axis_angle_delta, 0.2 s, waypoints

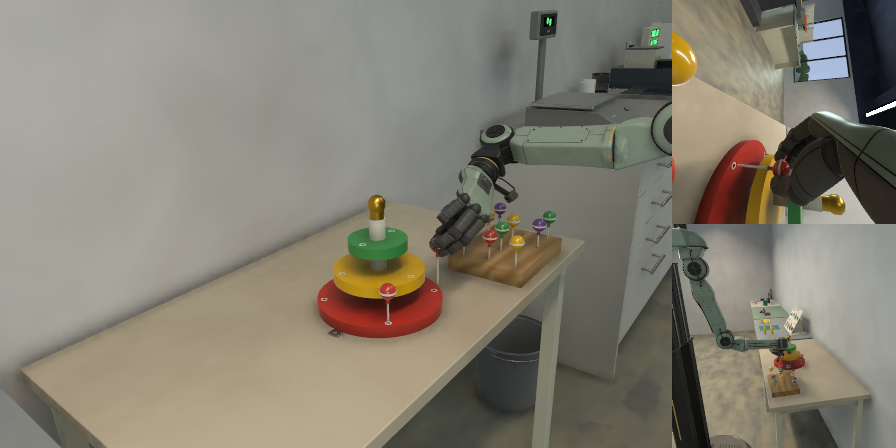R 474 318 123, 35 66 -67, -82 56 13, 20, tips 20 36 148, 31 75 150, 8 75 150, -14 52 68. Camera -224 1068 547, 76 -55 -35, -60 -80 -6

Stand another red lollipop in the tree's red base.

position: 0.2 0.7 -0.8; rotation: 0.44 0.18 -0.88 0.7; gripper: 0.6; thumb: 0.1 1.4 -0.4; index: -0.1 -0.5 -0.2; middle: 0.0 -0.8 -0.3; ring: 0.0 0.0 0.0
